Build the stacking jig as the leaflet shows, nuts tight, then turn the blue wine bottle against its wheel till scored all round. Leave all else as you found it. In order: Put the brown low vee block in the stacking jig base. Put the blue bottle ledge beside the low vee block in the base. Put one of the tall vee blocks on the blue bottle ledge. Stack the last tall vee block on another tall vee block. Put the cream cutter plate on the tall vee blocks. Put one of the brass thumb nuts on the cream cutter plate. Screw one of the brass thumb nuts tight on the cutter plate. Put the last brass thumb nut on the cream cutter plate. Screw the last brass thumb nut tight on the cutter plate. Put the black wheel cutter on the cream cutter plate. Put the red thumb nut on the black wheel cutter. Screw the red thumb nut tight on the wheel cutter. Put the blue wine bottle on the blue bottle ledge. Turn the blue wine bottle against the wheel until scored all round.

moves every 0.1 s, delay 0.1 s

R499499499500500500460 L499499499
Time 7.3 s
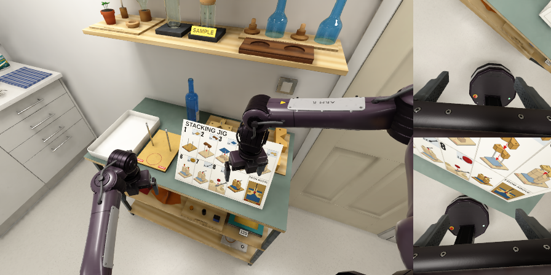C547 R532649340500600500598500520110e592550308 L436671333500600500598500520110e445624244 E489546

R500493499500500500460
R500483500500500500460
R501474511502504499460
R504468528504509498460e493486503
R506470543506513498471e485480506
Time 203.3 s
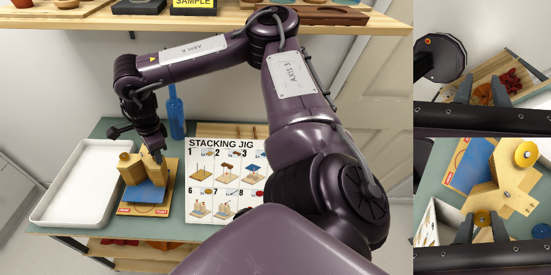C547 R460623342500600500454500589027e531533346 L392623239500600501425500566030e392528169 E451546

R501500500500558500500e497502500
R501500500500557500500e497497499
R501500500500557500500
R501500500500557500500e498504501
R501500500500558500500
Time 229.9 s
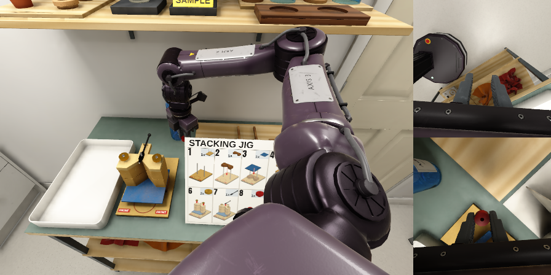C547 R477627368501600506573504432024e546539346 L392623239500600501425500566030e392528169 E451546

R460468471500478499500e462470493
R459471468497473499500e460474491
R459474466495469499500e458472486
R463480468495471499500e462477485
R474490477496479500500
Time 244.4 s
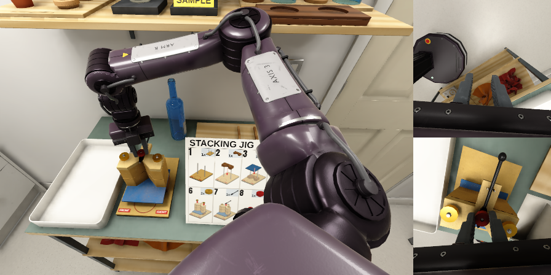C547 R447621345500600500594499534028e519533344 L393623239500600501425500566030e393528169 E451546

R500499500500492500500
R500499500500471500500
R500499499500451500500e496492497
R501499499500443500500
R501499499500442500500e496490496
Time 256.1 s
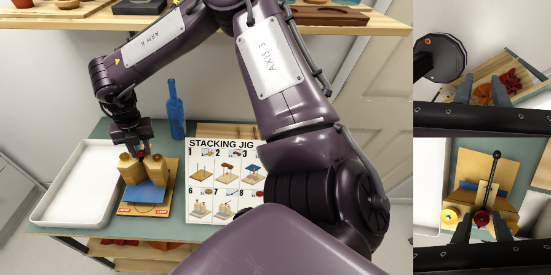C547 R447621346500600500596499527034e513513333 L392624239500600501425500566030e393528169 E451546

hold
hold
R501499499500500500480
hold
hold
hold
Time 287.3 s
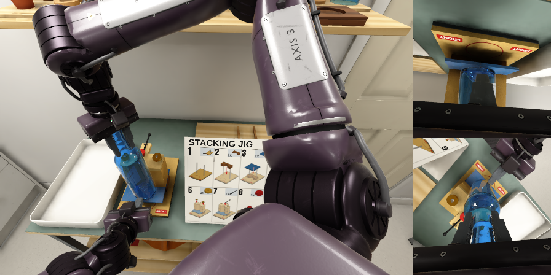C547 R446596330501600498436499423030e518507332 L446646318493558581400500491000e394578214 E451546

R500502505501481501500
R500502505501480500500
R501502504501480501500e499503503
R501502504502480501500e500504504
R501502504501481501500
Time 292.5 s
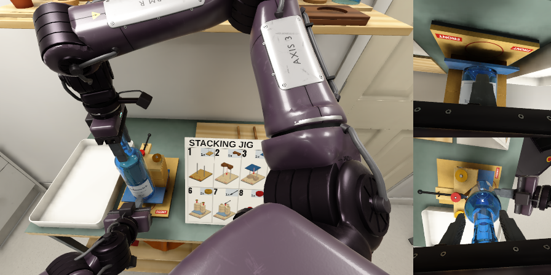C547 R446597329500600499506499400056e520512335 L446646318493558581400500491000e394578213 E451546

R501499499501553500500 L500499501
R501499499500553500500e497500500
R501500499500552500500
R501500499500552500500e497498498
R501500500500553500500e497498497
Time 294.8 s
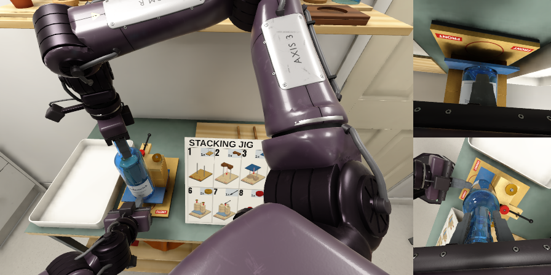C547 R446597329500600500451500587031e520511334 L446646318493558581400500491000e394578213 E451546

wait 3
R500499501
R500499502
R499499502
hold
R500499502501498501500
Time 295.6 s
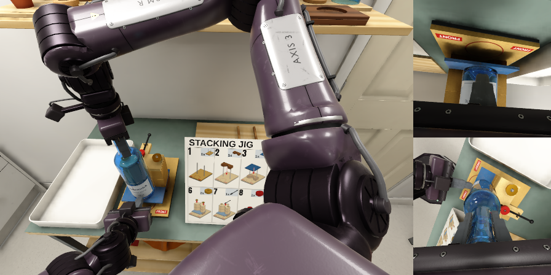C547 R446597329500600499451501587031e519511334 L446646318493558581400500491000e394578213 E451546

R500499502501497501500
R500499502501492500500
R501499502501486500500
R501499502501482500500
R501499502501481501500
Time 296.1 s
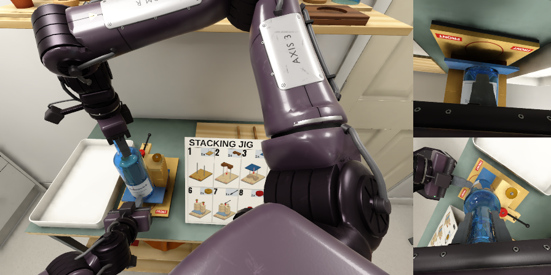C547 R446597329500600500441500580031e519511334 L446646318493558581400500491000e394578213 E451546

R501499501501481501500
R501499501501480500500e498494496
R501499501500480500500
R501499501500481500500
R501499501501481500500
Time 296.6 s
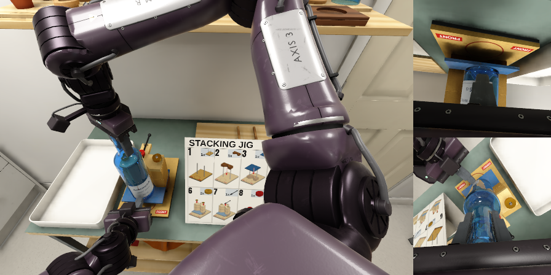C547 R446597329500600500416500554031e519509333 L446646318493558581400500491000e394578213 E451546

R501499501501480500500
R502499501500480500500
R502499501500480500500e499495495
R502499500500481500500
R501499500501481500500
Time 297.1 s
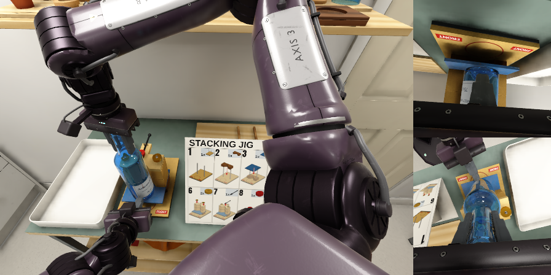C547 R446597330500600500402500520031e519507331 L446646318493558581400500491000e394578213 E451546

R501499501501480500500
R501499501500480500500e498504503
R502499501500481500500
R501499501500481500500
R502499500500481500500
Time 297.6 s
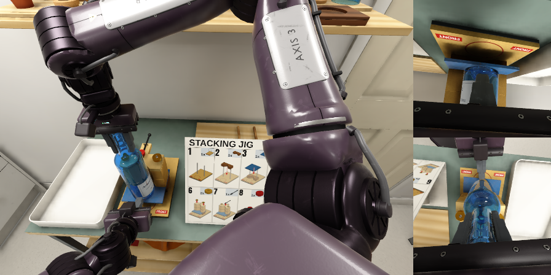C547 R446597330500600500401500483031e519507331 L446646318493558581400500491000e394578213 E451546

R502499501501481500500
R501499501501481500500
R501500501500481500500e497504502
R501499501500480500500
R502499501500481500500
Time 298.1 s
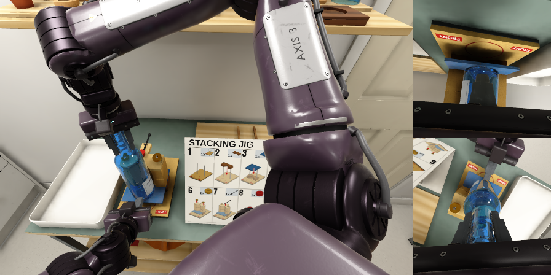C547 R445597330500600500414499449031e519507331 L446646318493558581400500491000e394578213 E451546

R502499501501481500500
R502500501501481500500
R501500501501481500500
R501500501500482500500e497505504
R502500501500489500500
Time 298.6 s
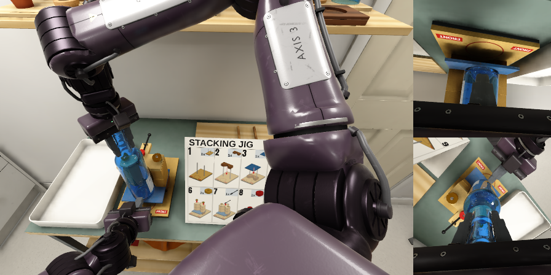C547 R445597330500600500438499422031e519506330 L446646318493558581400500491000e394578213 E451546

R501500501500496500500
hold
hold
R502499502500492500500
R502499502500484500500
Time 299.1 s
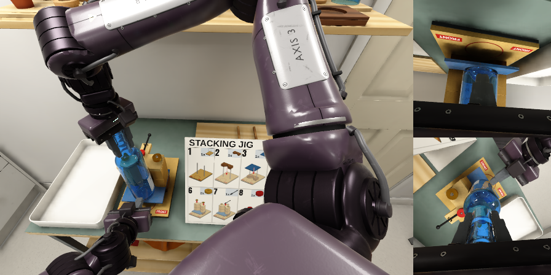C547 R445597330500600500446500416031e519507331 L446646318493558581400500491000e394578213 E451546

R501499502500482500500
R500499502501482501500
R501500502501482501500
R501500502500481501500e499505504
R501500503500481500500
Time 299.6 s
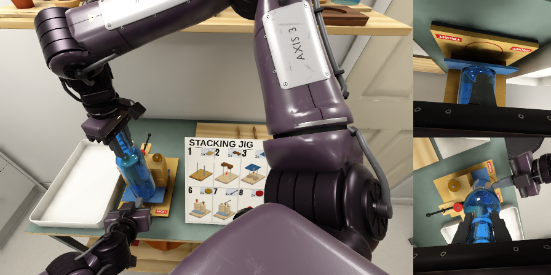C547 R446597330500600499476499403031e519506330 L446646318493558581400500491000e394578213 E451546

R501500503500482500500
R502500503501482500500
R502500503501481500500
R502500503501481500500
R502500503501481501500e498502501
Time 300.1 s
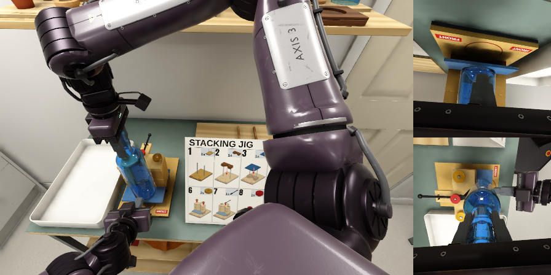C547 R446597330500600499511499401031e519506331 L446646318493558581400500491000e394578213 E451546

R502500503501481501500e499506504
R501500504501482500500
R501500504501482500500
R501500504501481501500
R501500504502481501500
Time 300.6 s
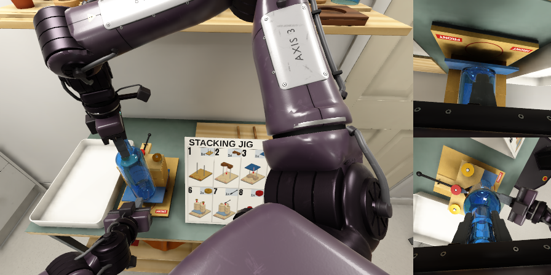C547 R445597330501600498545498411031e519507331 L446646318493558581400500491000e394578213 E451546

R501500504502481501500e498501500
R501500504502481501500e499505504
R501500504501482501500
R501500505501482501500
R501500504501481501500
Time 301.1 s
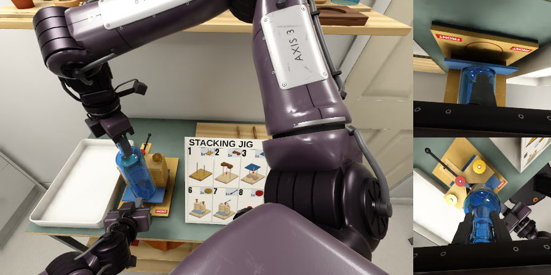C547 R446597329501600498573498432031e519507332 L446646318493558581400500491000e394578213 E451546

R501500504502481501500
R501500505502481501500e499500500
R501500505502482501500e499504503
R500500505501482501500
R500500504501481501500
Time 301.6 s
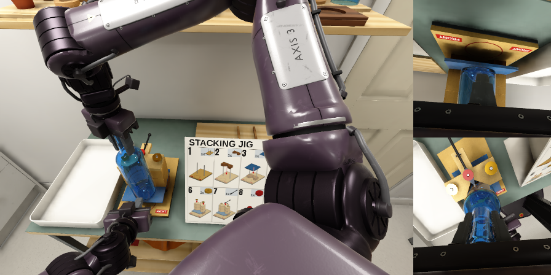C547 R446597330501600499592499462031e518507332 L446646318493558581400500491000e394578214 E451546

R501500504501481501500
R501500504501481501500
R500500505501481501500
R500500505501482501500
R501500504501483502500
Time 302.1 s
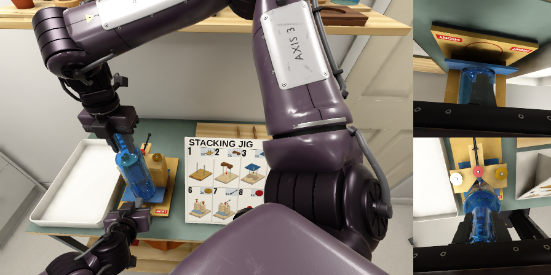C547 R446597330502600499600498497030e518506330 L446646318493558581400500491000e394578214 E451546

R502500503502489502500
R502500502 L501500501
R501500501 L501499496
L501500492
L501500493
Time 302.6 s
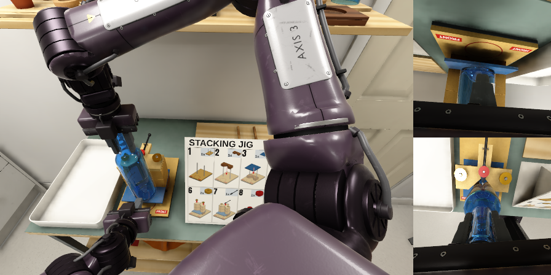C547 R446597329501600499599500513030e519505329 L446646317492558581400500491000e393578212 E451546

R501500500501500500500
L500500498
hold
R501500500500500500526 L500499500
L501499504
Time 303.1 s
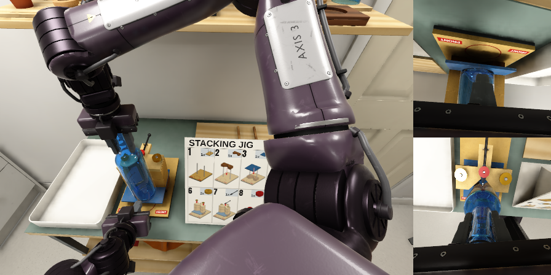C547 R446597329500600500599500513030e519505329 L446646315493558581400500491000e393578211 E451546

L501500508
L501500508
R501500499501504500500 L502499506
R501499499501524500500 L501499504
R501499499500546500500
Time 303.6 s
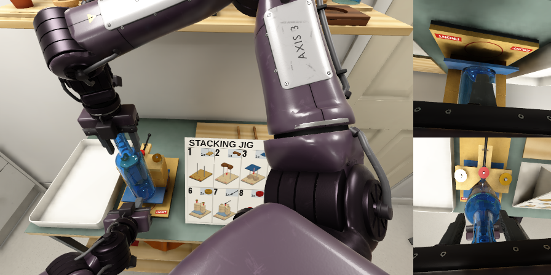C547 R446597329500600500599500511056e519505329 L446646318492558581400500491000e394578213 E451546

R501500499500556500500
R501500500500558500500
R501500500500557500500e499509506
R501500499500557500500
R501499499500558500500e498505503
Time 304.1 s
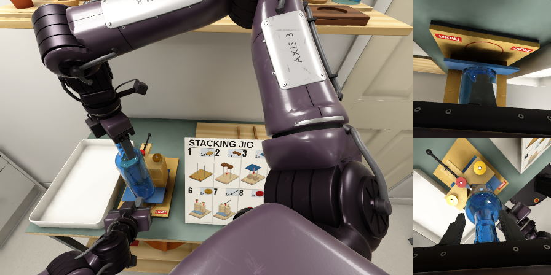C547 R446597329500600500563499423056e519510333 L446646318493558581400500491000e394578213 E451546

R501499500500557500500e499500500
R501500499500557500500
R501500499500557500500e498499499
R501500500500558500500 L501499502
R501499499501558500500e498498498
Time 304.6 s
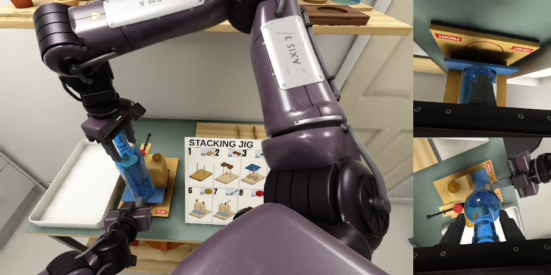C547 R446597329500600499460499408056e520511334 L446646318493558581400500491000e394578213 E451546

R501500499500558500500e497499499
R500499499500557500500e497501500
R501499500500557500500e497500499
R501500500500558500500
R501499500500557500500e497499499
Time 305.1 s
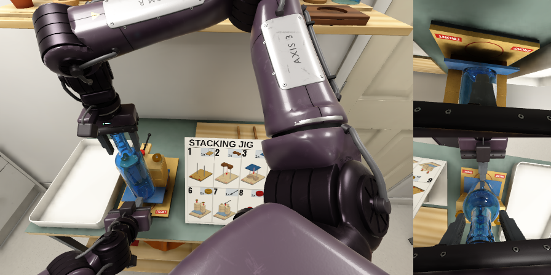C547 R446597329500600500400500493056e520511334 L446646318492558581400500491000e394578213 E451546

R501500500500557500500
R501499499500558500500e497498498
R501500500500558500500e497498498
R501499500500557500500e497499498
R501500499500557500500e497500499
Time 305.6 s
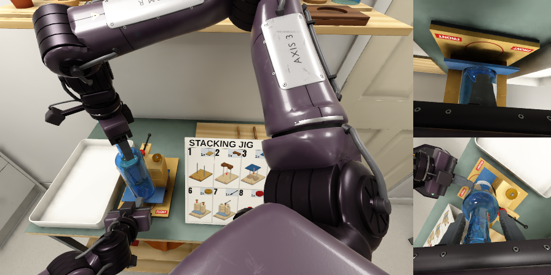C547 R446597329500600500449500586056e519511334 L446646318492558581400500491000e394578213 E451546

R501500499500558500500e497501500
R501499499500558500500e497499499
R501499500500557500500
R501499500500553500500e497506504
R501500500500533500500
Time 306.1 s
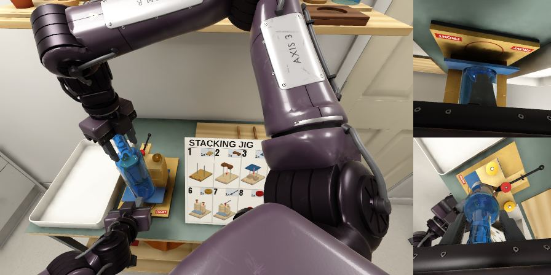C547 R446597329500600500552499585056e519511334 L446646318492558581400500491000e394578213 E451546

R501500500500512500500
hold
hold
R502500498500499500460
R502500497
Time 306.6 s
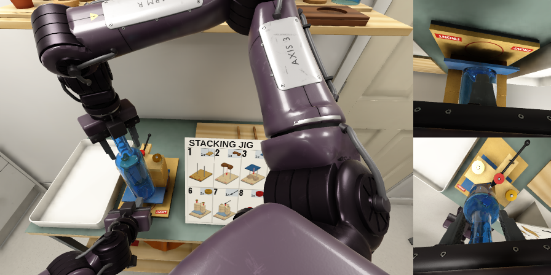C547 R446597329501600500575499566056e519513335 L446646318492558581400500491000e394578213 E451546

hold
hold
hold
hold
hold
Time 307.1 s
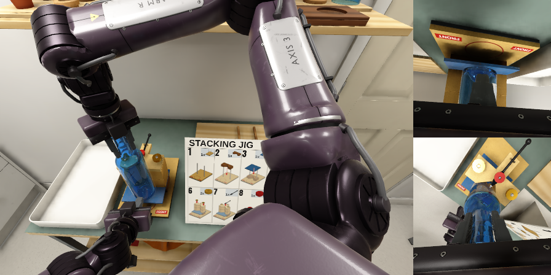C547 R446597328501600500575499566031e519513335 L446646318492558581400500491000e394578213 E451546

hold
R501500502
R500500503
R499500504
R499500505
R499499505
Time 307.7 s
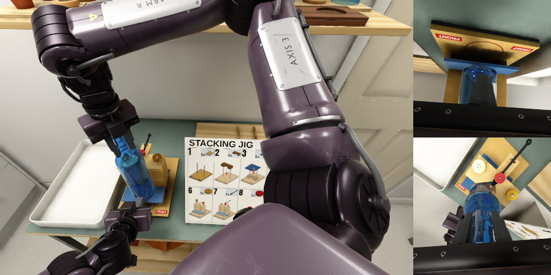C547 R446597329501600499575500566031e518513335 L446646319492558581400500491000e394578214 E451546

R500499505501497501500
R500499504501491501500
R500499504501486501500
R500499504501482501500
R500499504501481501500e500495496
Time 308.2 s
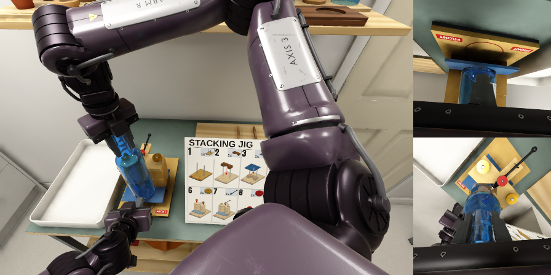C547 R445597330501600499564500577031e518513336 L446646319493558581400500491000e394578214 E451546

R501499504501481501500e499494495
R501499504501480501500
R501499504501480500500
R501499504501481500500
R501499504501481501500
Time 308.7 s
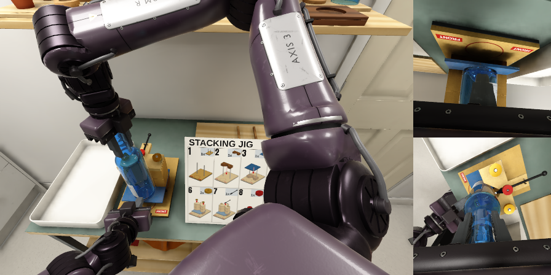C547 R445597330501600499532501595031e518511334 L446646318493558581400500491000e394578214 E451546

R500499504501480501500
R501499504502480501500e498494495
R501499504502480501500e499493495
R501499505501481501500e498495496
R501499505501481500500
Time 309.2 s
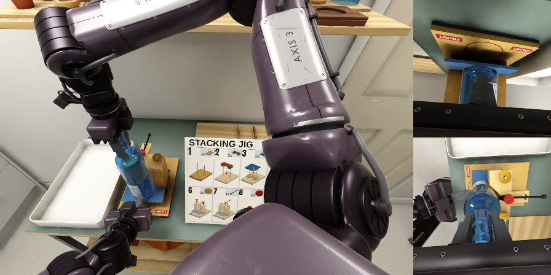C547 R445597330500600499496501600031e519509333 L446646319493558581400500491000e394578214 E451546

R501499504501480500500
R500499505502480501500
R500499505502480501500
R500499505501481501500
R501500505501481501500
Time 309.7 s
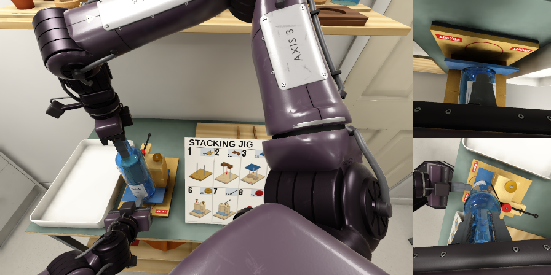C547 R445597330501600499460501592031e518507331 L446646319493558581400500491000e394578214 E451546

R501500505502480501500e501503502
R500500505502480502500
R500500505501480501500
R500500505501480501500
R500500505502481501500
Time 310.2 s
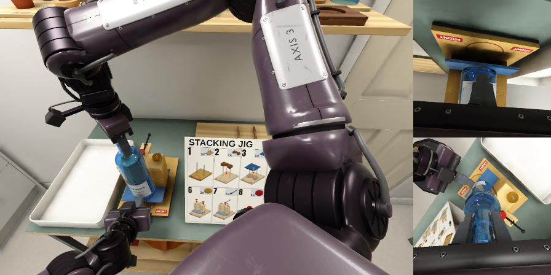C547 R445597330501600499430501571031e518507332 L446646319493558581400500491000e394578214 E451546

R500500505502481501500
R501500505501480501500e500503503
R501499505501480501500e501504504
R501499505501482501500
R501499505501489501500
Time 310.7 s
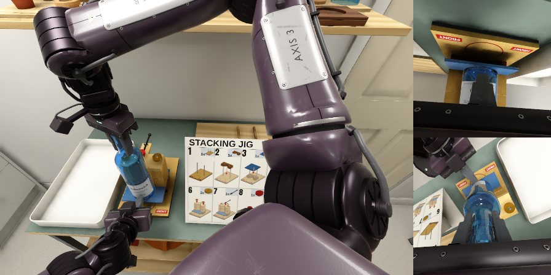C547 R445597330500600499409501541031e519507332 L446646319493558581400500491000e394578214 E451546

hold
hold
hold
R503500504502491500500
R503500504502483500500
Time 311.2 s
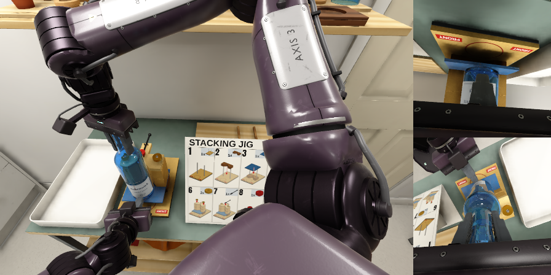C547 R445597330500600499406500534030e519507332 L446646318493558581400500491000e394578214 E451546

R501499505501481500500 L500499504
R501499505501481500500e498502501
R500500505501480501500e499503502
R501500504501480501500
R502500505501481501500
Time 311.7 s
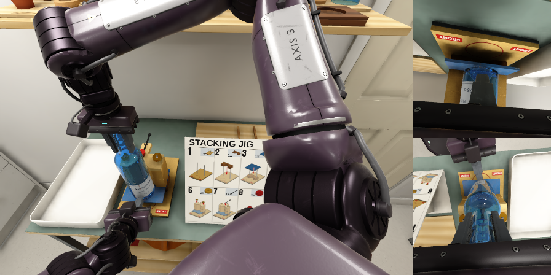C547 R445597330500600499400500498031e519507332 L446646318493558581400500491000e394578214 E451546

R502499505501481501500
R501499505501480500500
R501500504501480500500e497503502
R501500504501481500500e498504503
R502500504501481500500
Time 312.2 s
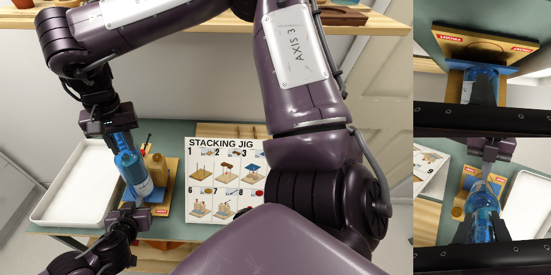C547 R445597330500600499407500463030e519507331 L446646318493558581400500491000e394578214 E451546

R502499504501480500500
R502500504501480501500
R501500504501480501500e499503502
R501499504501480500500e498505503
R501499504501481500500e498501501
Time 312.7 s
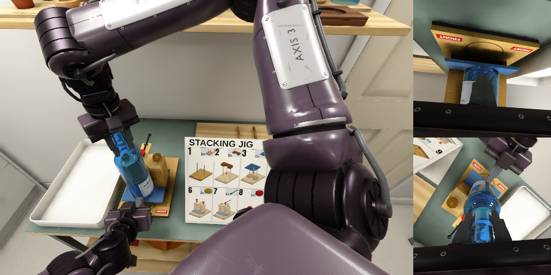C547 R445597330500600499427500431030e519507331 L446646319493558581400500491000e394578214 E451546

R502499504501481501500e499498498
R502499504501480501500e499496497
R501499504501480500500e498497497
R501499504501481500500e498503502
R501499504501481500500e499505503
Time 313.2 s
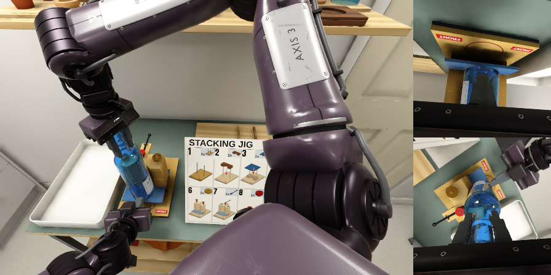C547 R445597330500600499457499410030e519506331 L446646318493558581400500491000e394578214 E451546

R501499504501480501500e499501500
R501499504501480501500e499497498
R501499504501481500500e498496497
R501499504501481500500e498496496
R501499503501481500500e499499498
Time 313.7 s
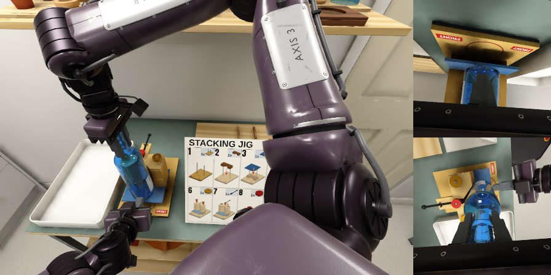C547 R445597330500600499492499400030e518507331 L446646318493558581400500491000e394578214 E451546

R501499503501482501500e499504503
R501499503500488500500
hold
hold
R502499503500492500500
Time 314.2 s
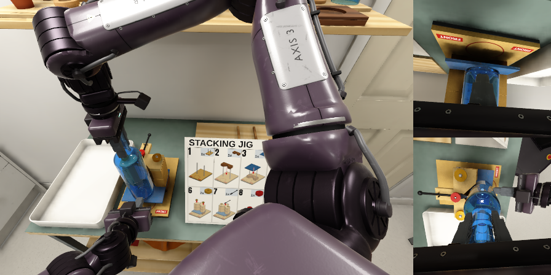C547 R445597330500600499513499401030e518507331 L446646318493558581400500491000e394578213 E451546

R502499503500484500500
R501499503501482500500
R501500503501482500500
R501500503500481501500e499502501
R501500502500480500500e499505504
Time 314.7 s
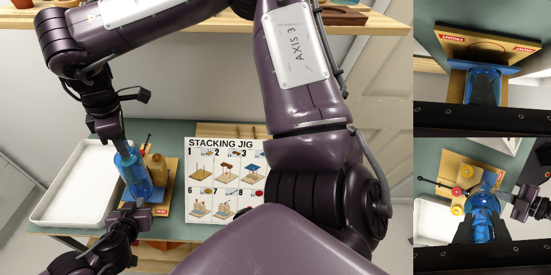C547 R445597330500600499539499408030e518506331 L447646318494558581400501492000e394578214 E451546

R500500502501480500500
R500500501501480500500
R500500501501480500500
R500500501501479499500
R499500501500479499500
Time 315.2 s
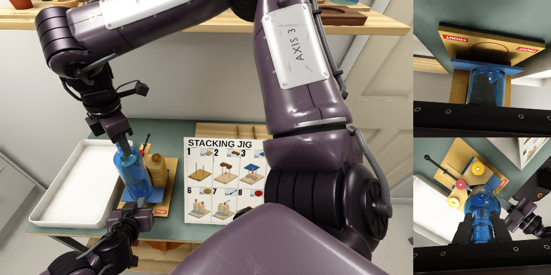C547 R445597330500600500568500427031e518507331 L447646318495558581400501493000e393578214 E451546

R499500500500480500500e498501500
R499500500500479500500e499505504
R500500501500479500500
R499500500501480500500
R499500500501481500500
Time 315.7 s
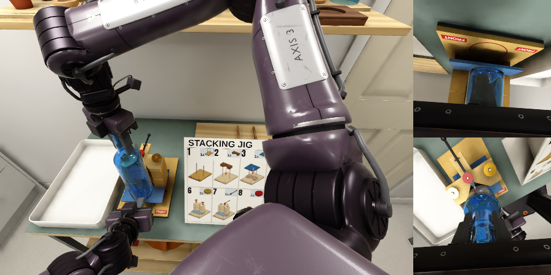C547 R445597330500600499589499455031e518507331 L447646318494558581400501492000e393578213 E451546

R500500500500481500500
R501500501500481500500
R501500501500481501500
R502500501500481501500
R502500501500482501500
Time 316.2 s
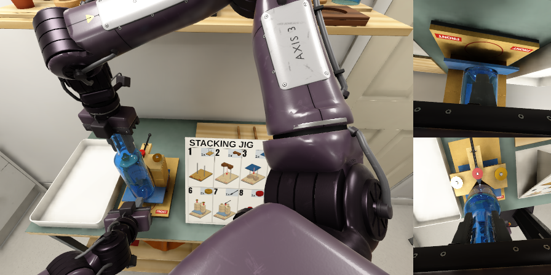C547 R445597330501600499599499489030e518505329 L446646318493558581400500491000e394578213 E451546

R501500501501482500500
R501500501501481500500
R501500501500483500500 L500499502
R502500499500490500500 L500499501
R504500498 L500499498
